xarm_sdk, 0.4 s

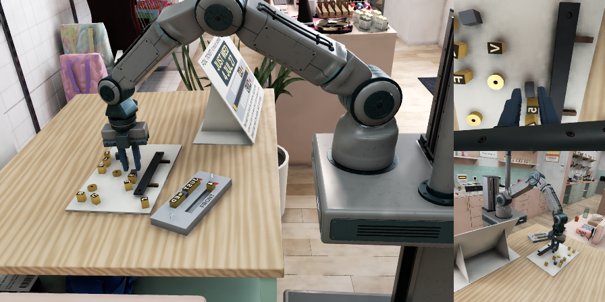R 655 -22 44, 0 0 -100, -99 -11 0, 22. Base. Camera 253 916 629, 13 -86 -49, -99 -11 -6
arm.set_servo_cartesian([654.5, -22.0, 43.8, -179.8, 0.1, -83.5])
arm.set_gripper_position(170)
base.move(0.0, 0.0, 0.0)

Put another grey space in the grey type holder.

arm.set_servo_cartesian([654.2, -22.0, 29.6, -179.8, 0.2, -83.5])
